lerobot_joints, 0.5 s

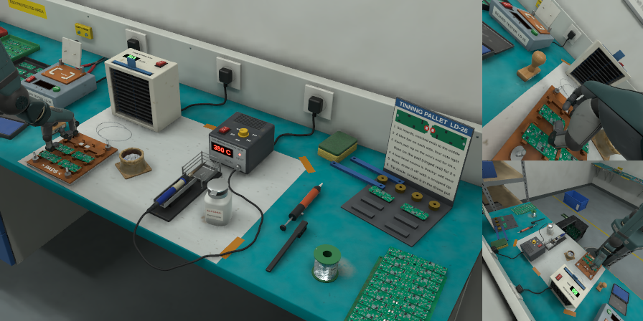R joints -32 32 134 -25 -1, 436 253 35, 4 1 -100, 84 54 4, 15, tips 18 25 106, 17 67 108, 6 43 69. Torso joints 573. Base. Camera 360 -1081 917, 32 74 -60, 92 -39 0
{"j1.pos": -32.1, "j2.pos": 31.8, "j3.pos": 134.4, "j4.pos": -25.5, "j5.pos": -0.8, "grip.pos": 16, "thumb_x.pos": 17.8, "thumb_y.pos": 25.3, "thumb_z.pos": 106.2, "index_x.pos": 17.4, "index_y.pos": 67.2, "index_z.pos": 108.1, "middle_x.pos": 6.3, "middle_y.pos": 43.5, "middle_z.pos": 69.0, "t1.pos": 573.5, "forward.pos": 0.0, "left.pos": 0.0, "turn_left.pos": 0.0}

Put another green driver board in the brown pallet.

{"j1.pos": -25.7, "j2.pos": 21.5, "j3.pos": 132.5, "j4.pos": -13.4, "j5.pos": -4.3, "grip.pos": 15, "thumb_x.pos": 16.8, "thumb_y.pos": 26.5, "thumb_z.pos": 106.6, "index_x.pos": 18.2, "index_y.pos": 67.0, "index_z.pos": 108.2, "middle_x.pos": 6.3, "middle_y.pos": 43.4, "middle_z.pos": 74.6, "t1.pos": 573.5, "forward.pos": 0.0, "left.pos": 0.0, "turn_left.pos": 0.0}
